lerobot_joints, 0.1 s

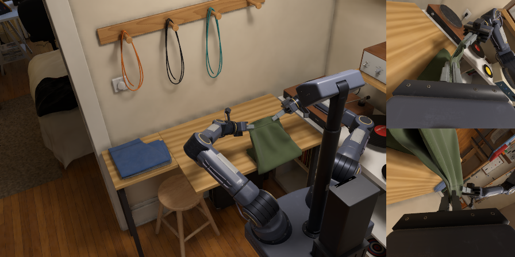R joints 59 76 91 72 145 -78 142, 558 -230 989, 10 90 -42, -79 33 52, 6. L joints 11 56 36 83 25 35 -62, 562 -88 988, 10 -90 -42, -78 -33 52, 5. Torso joints 499. Base. Camera -677 751 2173, 73 -30 -62, -45 -89 -9
{"right_j1.pos": 58.5, "right_j2.pos": 76.1, "right_j3.pos": 91.1, "right_j4.pos": 72.1, "right_j5.pos": 145.0, "right_j6.pos": -78.0, "right_j7.pos": 141.9, "right_grip.pos": 6, "left_j1.pos": 10.8, "left_j2.pos": 56.1, "left_j3.pos": 35.7, "left_j4.pos": 83.2, "left_j5.pos": 25.4, "left_j6.pos": 35.1, "left_j7.pos": -61.8, "left_grip.pos": 5, "t1.pos": 499.2, "forward.pos": 0.0, "left.pos": 0.0, "turn_left.pos": 0.0}

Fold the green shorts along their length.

{"right_j1.pos": 54.6, "right_j2.pos": 77.2, "right_j3.pos": 86.8, "right_j4.pos": 65.7, "right_j5.pos": 144.5, "right_j6.pos": -78.3, "right_j7.pos": 145.6, "right_grip.pos": 0, "left_j1.pos": 8.1, "left_j2.pos": 60.2, "left_j3.pos": 31.0, "left_j4.pos": 76.4, "left_j5.pos": 25.6, "left_j6.pos": 38.2, "left_j7.pos": -55.1, "left_grip.pos": 0, "t1.pos": 499.1, "forward.pos": -0.3, "left.pos": 0.0, "turn_left.pos": 0.0}
